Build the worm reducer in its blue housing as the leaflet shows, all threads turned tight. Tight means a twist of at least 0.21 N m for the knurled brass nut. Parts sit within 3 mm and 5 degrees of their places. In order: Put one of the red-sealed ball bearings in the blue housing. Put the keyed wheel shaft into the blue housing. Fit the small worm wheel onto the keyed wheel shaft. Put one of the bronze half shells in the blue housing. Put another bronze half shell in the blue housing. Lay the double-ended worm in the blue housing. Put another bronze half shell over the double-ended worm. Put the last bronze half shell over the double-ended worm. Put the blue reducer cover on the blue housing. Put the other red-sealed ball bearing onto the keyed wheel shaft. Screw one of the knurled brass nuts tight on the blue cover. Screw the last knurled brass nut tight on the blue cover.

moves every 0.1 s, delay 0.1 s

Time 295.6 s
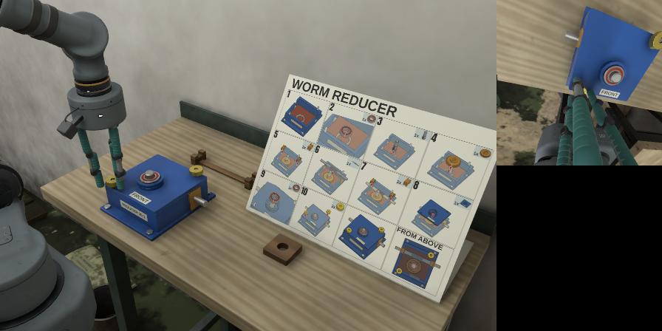C533 R424636452500600500585500552037e386538413

R500500500500448500500
R500500500500451500482
R500500500499468500500
R500500500500487500500e498501503
R500500500500497500500
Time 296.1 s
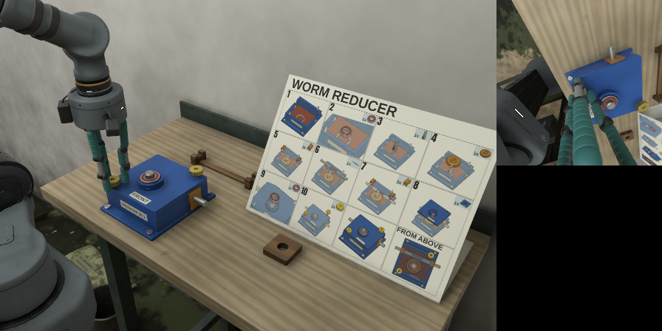C533 R424636452500600499525501597030e386538413

hold
hold
hold
R501500500500522500500
R501500500500543499500
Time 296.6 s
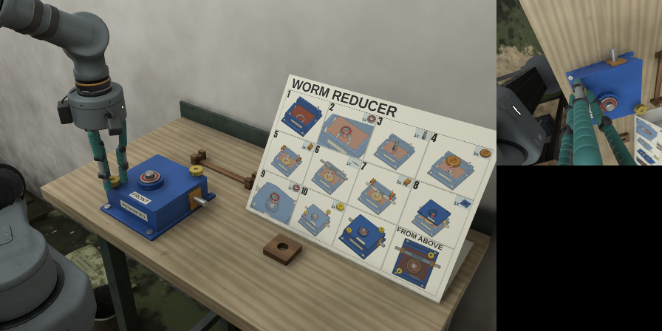C533 R423636452500600500536500593028e386538413

R501500500500551499500
R501500500500551500500
R501500500500551500500
R501500500500551499500
R501500500500551499500
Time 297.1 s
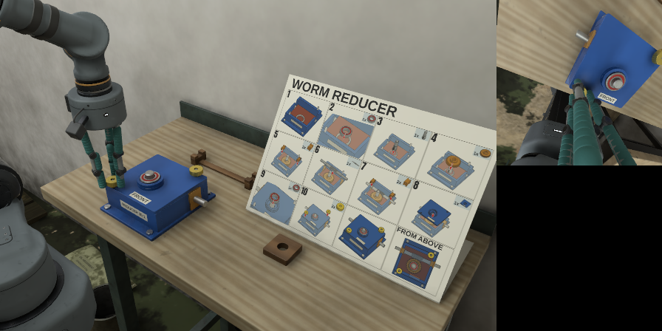C533 R423636452500600500594500534028e386538413

R501500500500551499500
R501500500500551499500
R501500500500551499500
R501500500500551499500
R501500500500551499500
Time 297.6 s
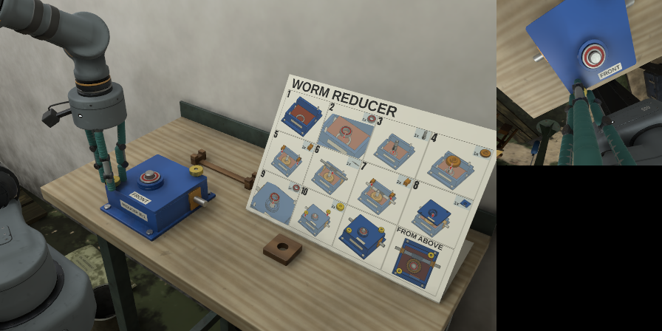C533 R423636452500600499582500442028e386538414

R501500500500551499500
R501500500500551499500
R501500500500551499500
R501500500500551499500
R501500500500552499500
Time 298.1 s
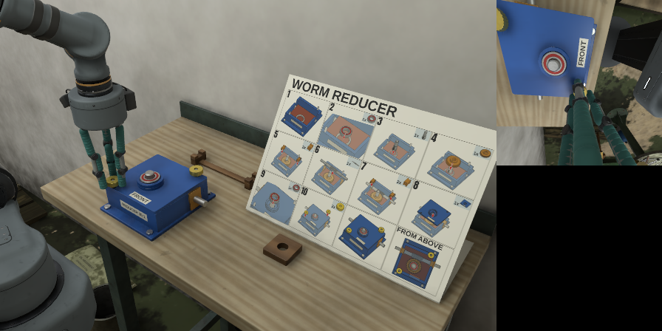C533 R423636452499600500500500400028e386538414

R501500500500551499500
R501500500500551499500
R501500500499551499500
R501500500499551499500
R501500500500551499500
